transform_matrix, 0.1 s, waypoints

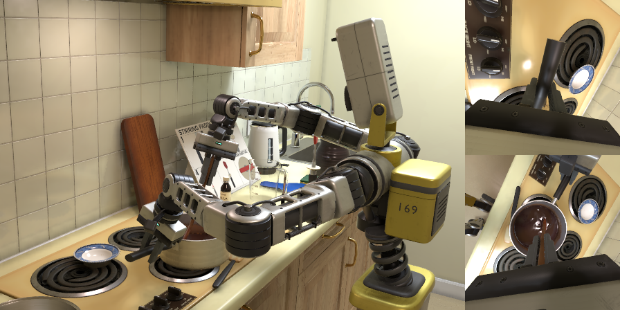R 449 188 235, 9 30 -95, 68 68 28, 9. L 465 402 92, 41 4 -91, 91 2 41, 23. Base. Camera -375 1341 673, 52 -81 -25, -83 -55 4
right matrix: -0.727 0.681 0.090 0.449 0.671 0.676 0.305 0.188 0.147 0.282 -0.948 0.235; gripper: 0.009
left matrix: -0.034 0.910 0.414 0.465 0.999 0.018 0.041 0.402 0.030 0.415 -0.909 0.092; gripper: 0.023
base: 0.000 0.000 0.000

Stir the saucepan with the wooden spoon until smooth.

right matrix: -0.722 0.686 0.089 0.460 0.681 0.681 0.271 0.173 0.125 0.256 -0.958 0.236; gripper: 0.000
left matrix: -0.050 0.906 0.420 0.465 0.999 0.037 0.040 0.402 0.021 0.422 -0.907 0.093; gripper: 0.017
